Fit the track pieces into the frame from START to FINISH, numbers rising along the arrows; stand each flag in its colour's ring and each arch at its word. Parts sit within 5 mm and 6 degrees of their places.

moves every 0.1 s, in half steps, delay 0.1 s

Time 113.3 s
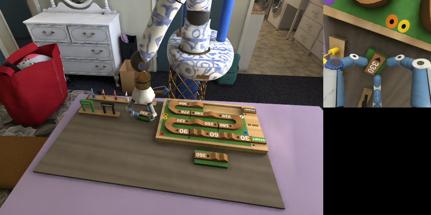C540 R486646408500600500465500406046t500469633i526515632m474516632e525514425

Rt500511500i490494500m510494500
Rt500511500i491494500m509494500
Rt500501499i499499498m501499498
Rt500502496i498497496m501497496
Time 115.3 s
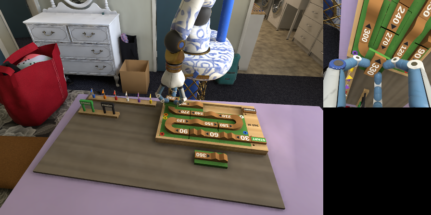C540 R518629412499600500474500403029t500475633i517512632m483512631e549496439

R624502512499490498500
R619508512500490500500
R602522511502490499500
R583532509501492497500
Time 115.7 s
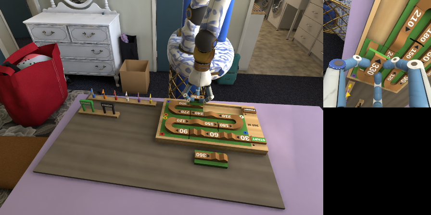C540 R543629415499600500481499402029t500475633i517512632m483512632e563494446

R556532505
R535522503499498498500
R517510501
hold
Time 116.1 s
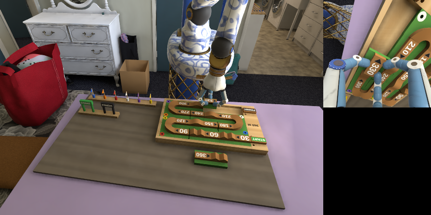C540 R556636417500600500484500401029t500474633i517512632m483512632e569497444

hold
R498500501
hold
R500500500
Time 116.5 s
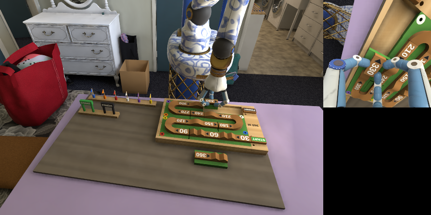C540 R557636417500600500485500401029t500474633i517512632m483512632e569497443

R500504500499498503500
R500508500498498507500
R502510499
R502510499t500508495i500493498m500493498
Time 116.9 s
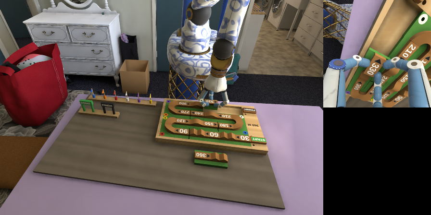C540 R557637417498600499486499401029t500474633i517512632m483512632e570498443

R500512500
R498512501
R500512500
R500510500
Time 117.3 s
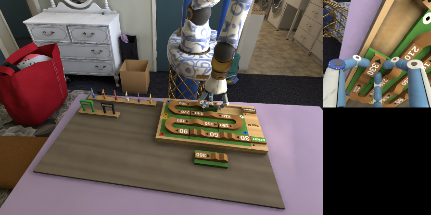C540 R557639417497600499486499401029t500474632i517512632m483512632e570499441

R498510501
R496510501
R494510500
R496508499
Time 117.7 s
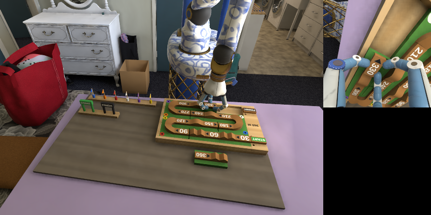C540 R557642417497600499486499401029t500474632i517512632m483512632e568501438

R498506501
hold
R500502500
hold
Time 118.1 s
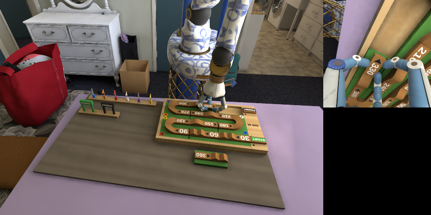C540 R556643417497600499486499401029t500474632i517512631m483512632e566502437

hold
R500500500t500506497i500497499m500497499
Rt500501500i500499500m500499500
Rt500499500i501500500m499500500
R500498500t500498500i502501500m498501500
Rt500498500
R500496500t500498500i503501500m497501500
R500484500t500495500i507503500m493503500
